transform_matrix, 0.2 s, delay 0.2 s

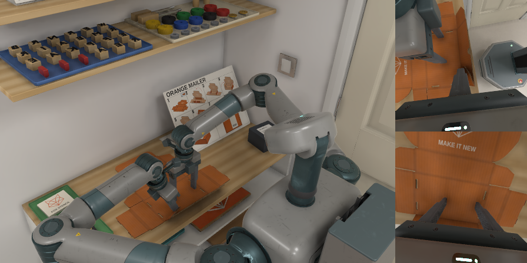R 561 -86 15, 1 0 -100, -2 -100 0, 89. L 501 16 48, 0 -37 -93, -100 2 -1, 0. Base. Camera -249 641 1055, 59 -57 -57, -69 -72 2
right matrix: 1.000 -0.017 0.006 0.561 -0.017 -1.000 0.000 -0.086 0.006 0.000 -1.000 0.015; gripper: 0.089
left matrix: -0.019 -1.000 -0.001 0.501 -0.927 0.018 -0.374 0.016 0.374 -0.006 -0.928 0.048; gripper: 0.000
base: 0.000 0.000 0.000

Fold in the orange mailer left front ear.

right matrix: 1.000 -0.008 0.002 0.560 -0.008 -1.000 0.000 -0.087 0.002 0.000 -1.000 0.000; gripper: 0.090
left matrix: 0.097 -0.995 0.029 0.572 -0.948 -0.101 -0.301 0.049 0.302 0.002 -0.953 0.050
